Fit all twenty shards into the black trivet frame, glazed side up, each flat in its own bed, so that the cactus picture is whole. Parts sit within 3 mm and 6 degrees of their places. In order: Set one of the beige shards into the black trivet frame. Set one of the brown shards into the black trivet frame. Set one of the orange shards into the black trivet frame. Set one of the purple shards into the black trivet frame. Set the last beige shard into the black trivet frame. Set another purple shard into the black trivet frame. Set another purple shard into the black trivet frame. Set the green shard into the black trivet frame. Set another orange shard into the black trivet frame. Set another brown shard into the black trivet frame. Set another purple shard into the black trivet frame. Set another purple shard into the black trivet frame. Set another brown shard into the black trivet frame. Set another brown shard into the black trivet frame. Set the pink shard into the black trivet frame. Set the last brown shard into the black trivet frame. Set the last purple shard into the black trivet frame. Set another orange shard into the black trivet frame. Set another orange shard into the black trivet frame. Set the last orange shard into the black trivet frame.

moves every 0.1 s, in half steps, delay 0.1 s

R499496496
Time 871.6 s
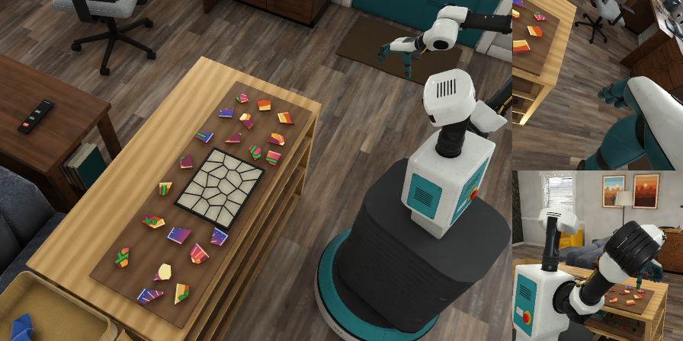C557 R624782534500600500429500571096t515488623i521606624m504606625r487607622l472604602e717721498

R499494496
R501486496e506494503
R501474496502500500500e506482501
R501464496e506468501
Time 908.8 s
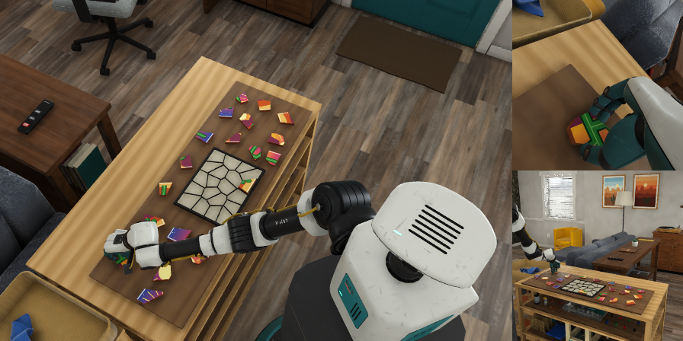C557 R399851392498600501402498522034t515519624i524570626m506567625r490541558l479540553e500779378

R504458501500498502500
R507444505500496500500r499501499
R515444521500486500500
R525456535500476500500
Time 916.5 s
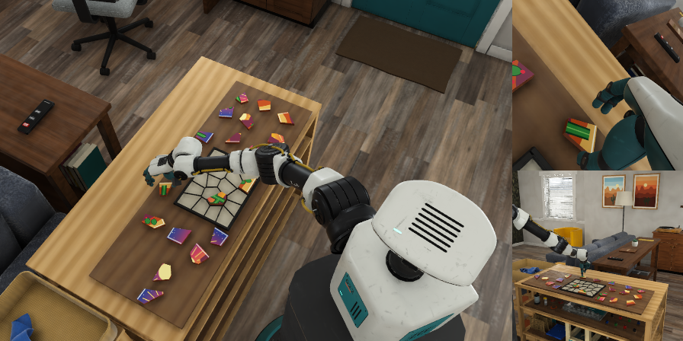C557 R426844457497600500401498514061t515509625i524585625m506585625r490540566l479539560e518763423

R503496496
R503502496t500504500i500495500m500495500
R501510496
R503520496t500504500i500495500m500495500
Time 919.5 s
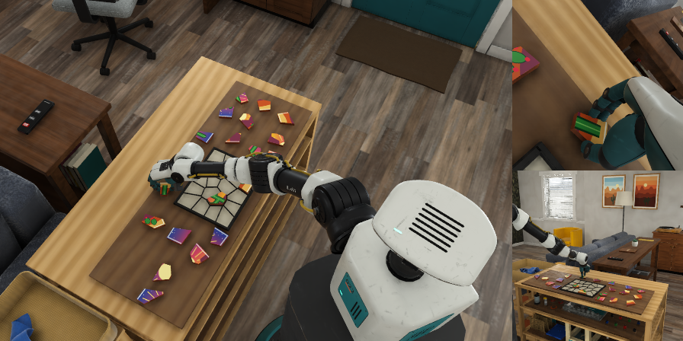C557 R426851457497600500401497514031t515522624i523566625m507570626r490541556l478541552e513766418

R503456496
R501442494
R498442488500502500500
R496456477500506500500
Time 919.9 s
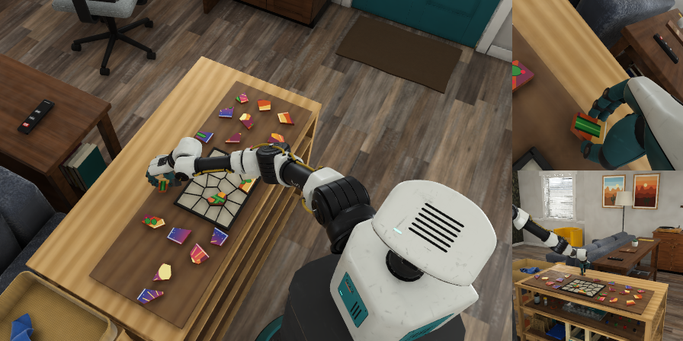C557 R426844457497600501401497514031t515522624i523566625m507570626r490543556l478542551e519763424

R493474468500514500500
R496488465500520500500
R502496464500526500500
R510498465500532500500
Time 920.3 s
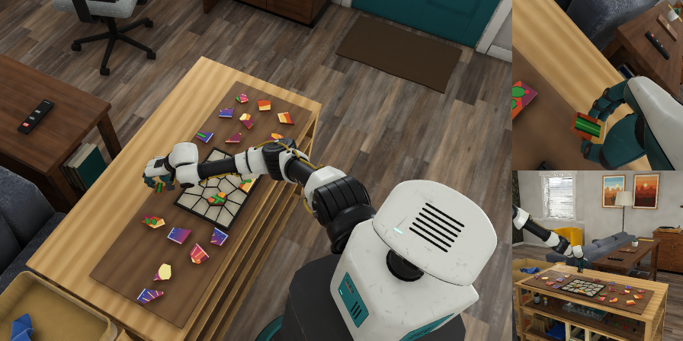C557 R425838452497600501403497523031t515522624i523566625m507570626r490543556l478542551e523762426

R520498467500538500500
R529496470500542500500
R539496472500548500500
R545496475498552500500
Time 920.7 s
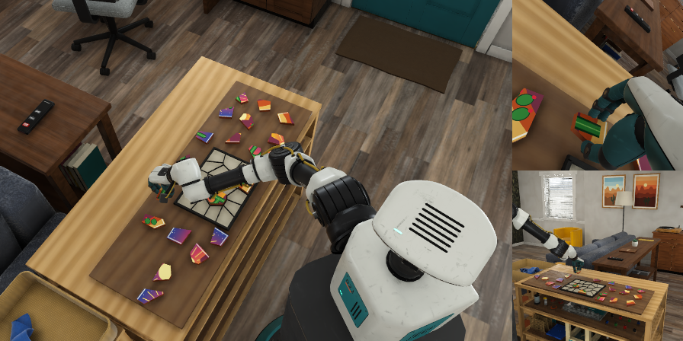C557 R429838445498600502414497551031t515522624i523566625m507570626r490543556l478542551e529766425

R556498479498558500500
R566498483500564500500
R576498484500570498500
R584498486498574498500
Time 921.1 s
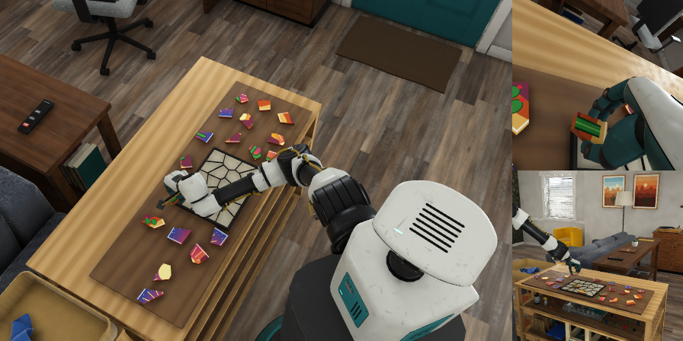C557 R440838441498600502439497580031t515522624i523566625m507570626r490543556l478542551e535768425

R593498487498580498500
R603500491498584498500
R612502495498588498500
R618504498498592498500
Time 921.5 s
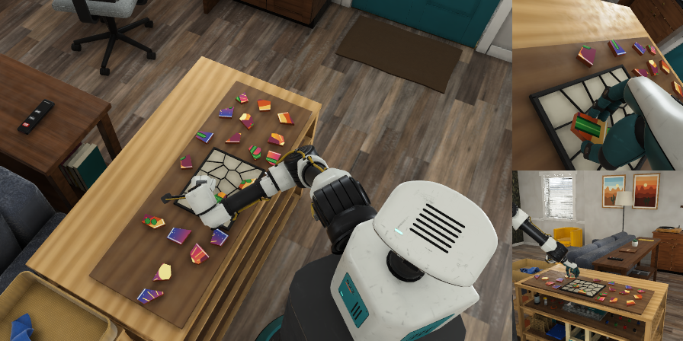C557 R460838439499600502493498600031t515522624i523566625m507570626r490543556l478542551e540769425

R610514498498584498500
R593522499499570496500
R561522498499546496500
R533516497498526498500
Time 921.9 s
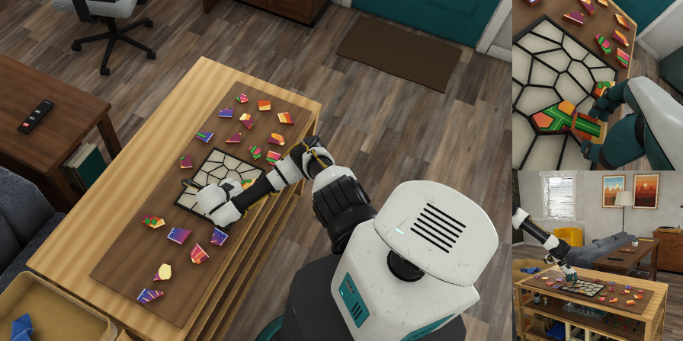C557 R482841439500600502551498586031t515522624i523566625m507570626r490543556l478542551e544764429

R513508496
Rt500512498i500495499m499492497
hold
hold
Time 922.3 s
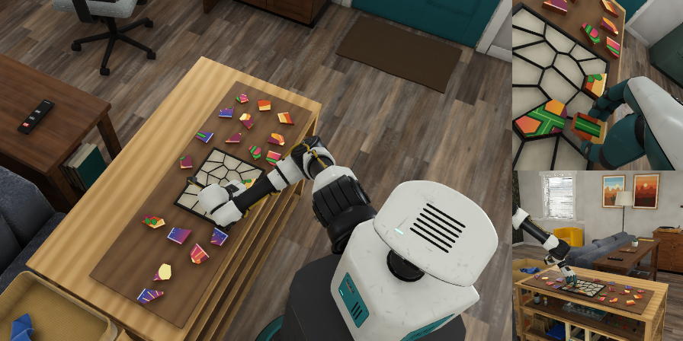C557 R487844439501600502560498580031t515522624i524566625m506570625r490543556l478542551e545765429

hold
R498498500
R496500499
R496500499
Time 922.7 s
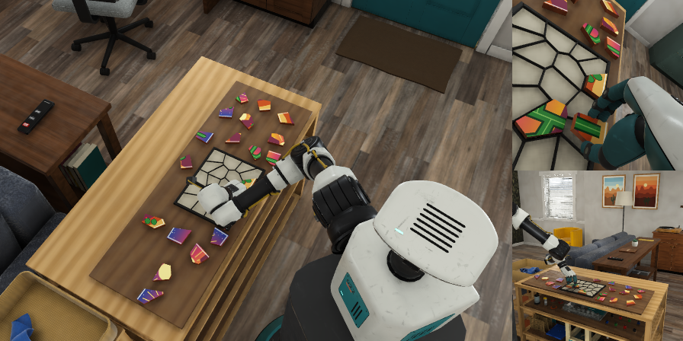C557 R487844439501600501560498580031t515522625i524565625m506569625r490543556l478542551e544765429

hold
hold
R500500498500502498500
R500502498503500496500
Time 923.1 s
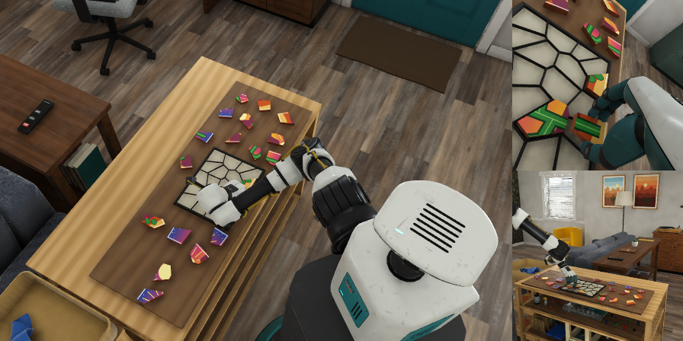C557 R486844439501600501560498580031t515522625i524565625m506569625r490543556l478542551e544765429

R499508496503500496500
R499514496
R498516498500500498500
R500514498
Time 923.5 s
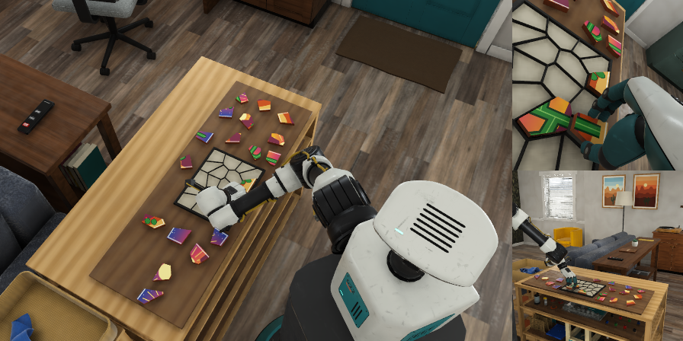C557 R486846439504600502560496580031t515522625i524565625m506569625r490543556l478542551e544770425

R500510498
R500506498
hold
hold
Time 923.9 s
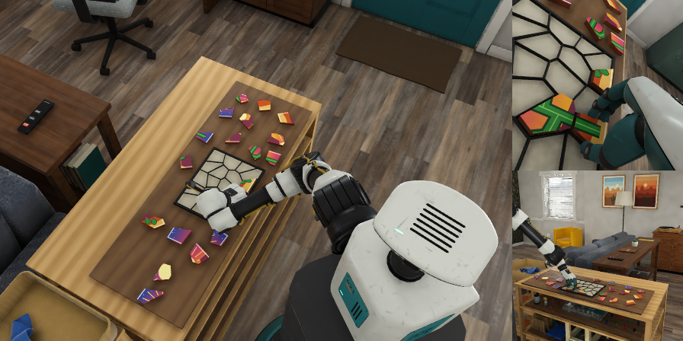C557 R486849439504600502560496580031t515522625i524565625m506569625r490543556l478542551e544773422

Rt500510498i499496499m500495498
Rt500503500i500499500m500498500
Rt500499500i500501500m500501500
R500496498t500497500i500503500m500503500
R500490498t500495500i500505500m500505500
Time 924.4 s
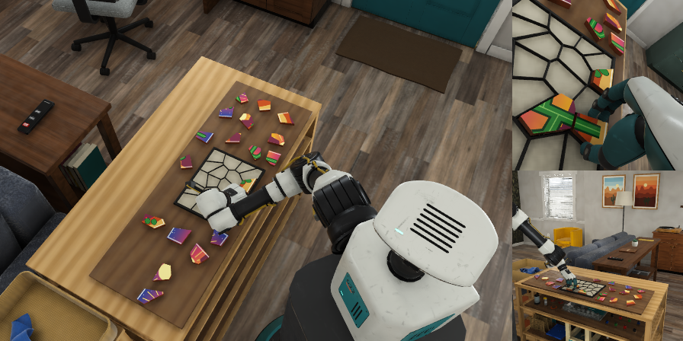C557 R486849439504600502560496580033t515520625i524566625m506570625r490543556l478542551e544773422

R498478498t500485499i500519500m500517500r500498504l500498504
R498462498t500488500i500518500m500514500r500499504l500499503
R496452499500498500500r500498507l501498506
R488458500500494500500t500499500
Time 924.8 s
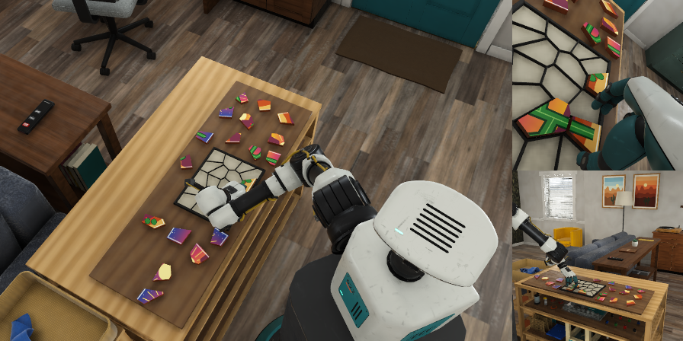C557 R486845439504600502560496580060t515508624i524582626m506584625r490541559l478540554e544769426

R480472497500488500500r500500503l500500503
R467486492500482500500r500500502l500500502
R454492486500478500500r500500502
R447496475500476500500
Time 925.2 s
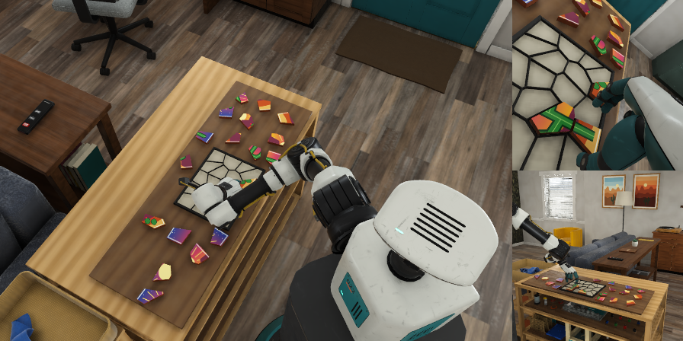C557 R481839439503600503551496586064t515507624i524586625m506586625r490541564l478539558e542765429

R445498462500476500500r500500502l501500501
R440498449502474502500
R437498441502474502500
R435498428500474502500
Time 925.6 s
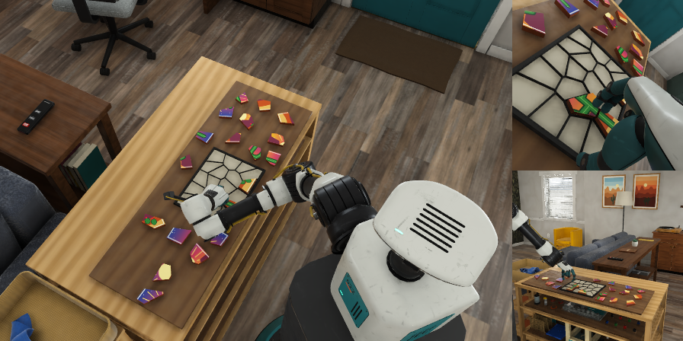C557 R468839430502600503535496594064t515507624i524586625m506586625r490541566l479539559e538776417

R431498417500474502500
R427498405500474502500
R425498392502474502500
R421498379502474502500
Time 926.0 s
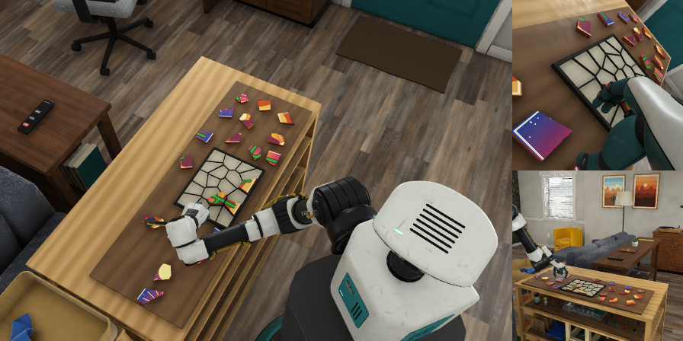C557 R453839412501600503516497599064t515507624i524586625m506586625r490541566l479539559e530787397

R418498371500476502500
R414498360500476502500
R417502354500476502500
R426510362500478502500
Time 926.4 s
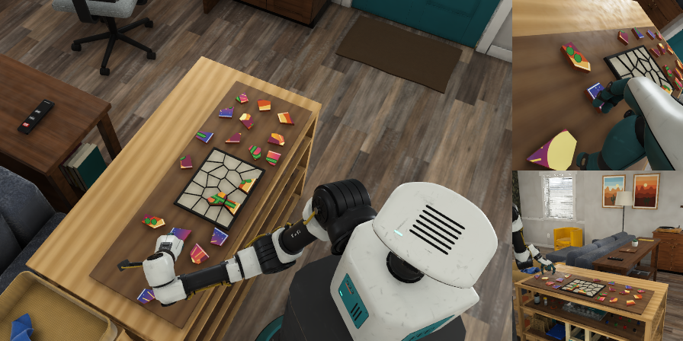C557 R435840383500600503498497600064t515507624i524586625m506586625r490541566l479539559e518790370

R438518384500482502500
R462518427498488502500
R482514462498494502500
R496508489
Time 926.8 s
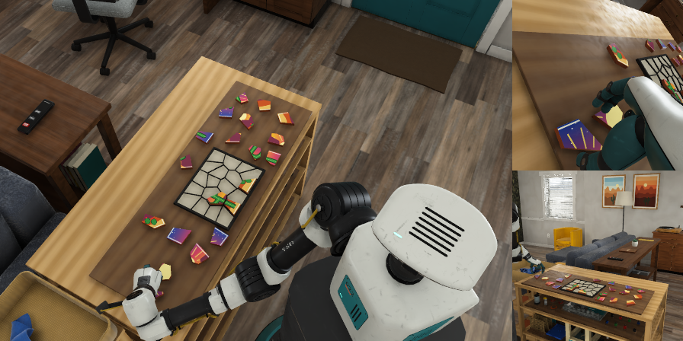C557 R423843362500600503486497599064t515507624i524586625m506586625r490541566l479539559e506783350

hold
hold
hold
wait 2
R504496501
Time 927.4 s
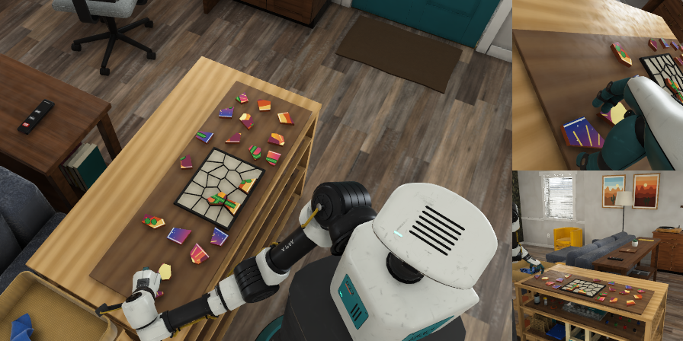C557 R423844361500600502486498599064t515507624i524586625m506586625r490541566l479539559e505782349

R506496501
hold
hold
hold
R502508498t500505500i500495500m500495500
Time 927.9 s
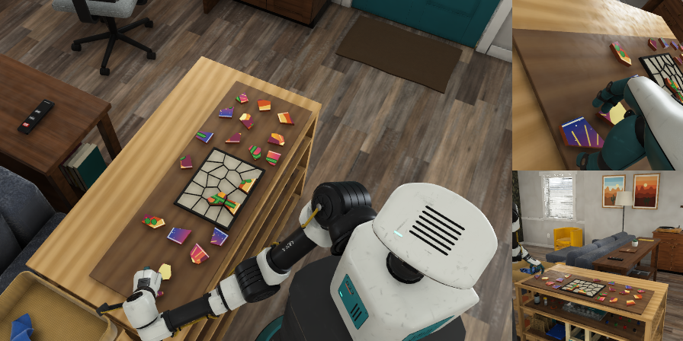C557 R423844362500600502486498599064t515507624i524586625m506586625r490541566l479539559e506783349

R502518498
R502524500t500505500i500495500m500495500
R502524500t500504500i500495500m500495500
R502516500t500504500i500495500m500495500
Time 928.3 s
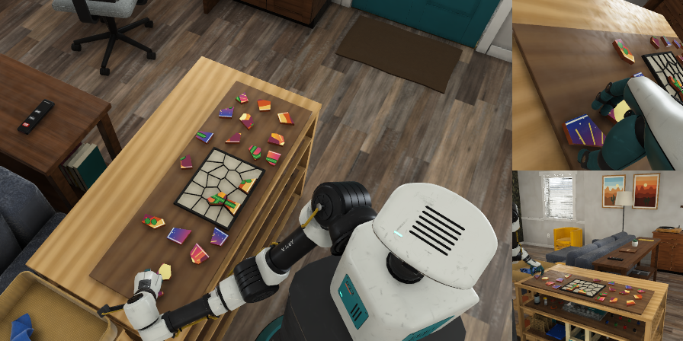C557 R423847362500600502486498599056t515511624i524582625m506582625r490541566l479539559e505782349

R502508498t500504500i500495500m500495500
Rt500504500i500495500m500495500
Rt500504500i500495500m500495500
Rt500504500i500495500m500495500
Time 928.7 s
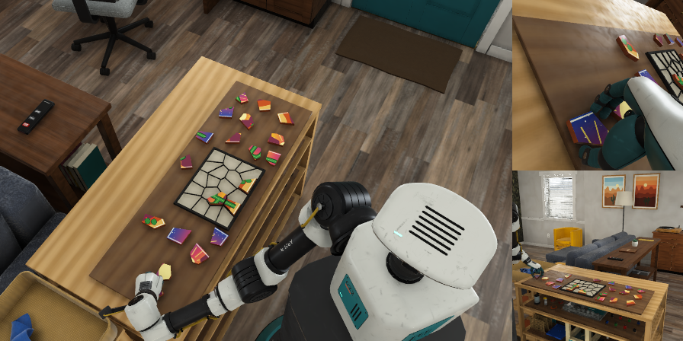C557 R423851362500600502486498599045t515516624i524576625m506576625r490541566l479539559e504781349

Rt500504500i500495500m500495500
Rt500499500i500499500m500495500
Rt500499500m500495500
Ri500501500m500495500
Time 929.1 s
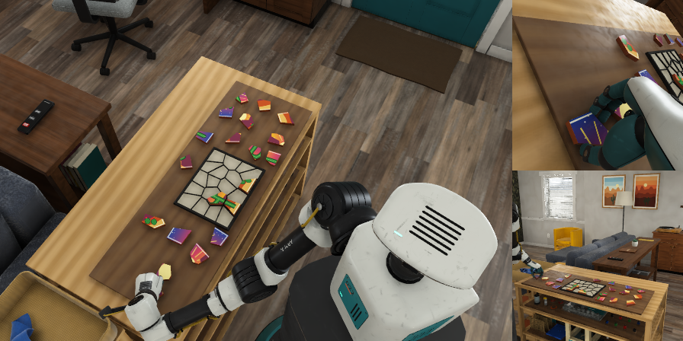C557 R423851362500600502486498599037t515519625i524572626m506570625r490541566l479539559e504781349

Rm500495500
Rt500503500i500498500m501500500
Rt501508499i499496499m500499499r500500499l500500499
Rr500500497l500500497
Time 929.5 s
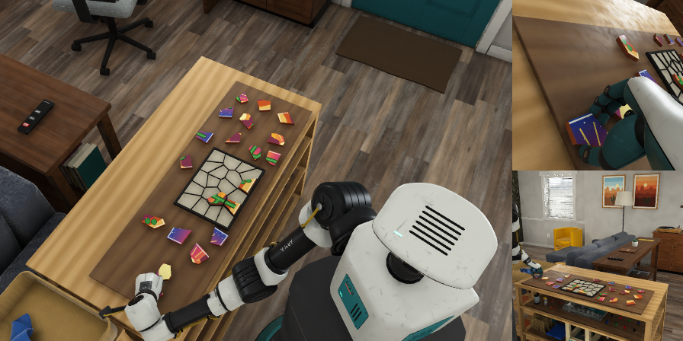C557 R423851362500600502486498599036t515517625i524572626m506565626r490541566l479539559e504781349

Rm500498499
Rt500506499i500496500m500497499r500500497
Rt500507499m500496499r500500497l501501498
Rt500508499i500495499l501501498
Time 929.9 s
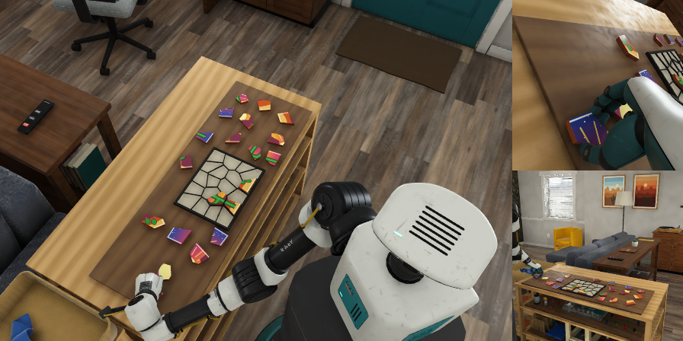C557 R423851362500600502486498599034t515520624i524571626m506566625r490541563l479539557e504781349

R502488498t500509499i500494499m500495499r500500497l501501498
R502478500t500510499l500500498
R504458503r500501497l500500498
R507444509t501511498l500500498
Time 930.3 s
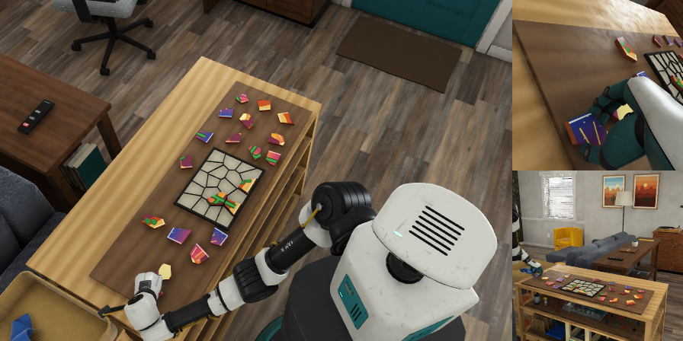C557 R423848362500600502486498599033t514519625i524570626m506565625r490541560l479540554e505782349

R511444528m499495498r500501497l500501498
R522458552i499494499
R531476580500498500500t502512498m500494498r500501498
R540490602l500501499
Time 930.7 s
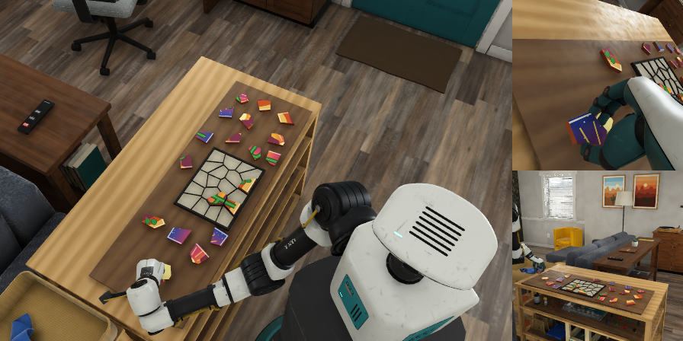C557 R426839370499600502485498599033t514520624i524570626m506565625r490542557l478541551e509786354

R543496617r500501499
R543496619500498500500t501513498
R545494619
R545494617502498500500
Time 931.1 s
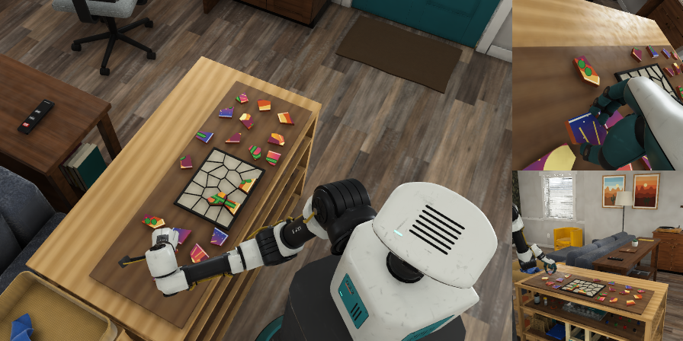C557 R435839395499600502484498599032t515520625i524570626m507565625r490543556l478542551e519790375

R545496619502498498500
R545496619500498498500
R543496617500498500500
R543496617
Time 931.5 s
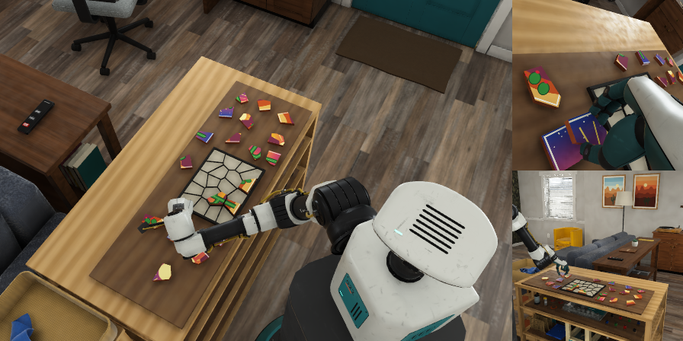C557 R445838421500600503482497598032t515520625i524571626m507565625r490543556l478542551e529785400

R543494619500498500500
R545494619
R545496619500498500500
R543496619
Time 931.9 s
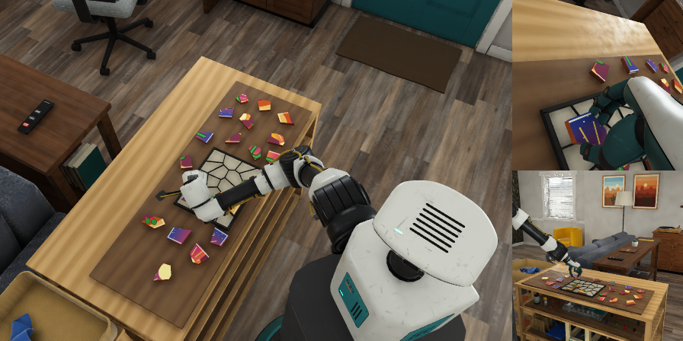C557 R454839447500600502481498598032t515520625i524571626m507565625r490543556l478542551e536769425

R543496619500498500500
R542498614
R536510599502498500500
R529520580
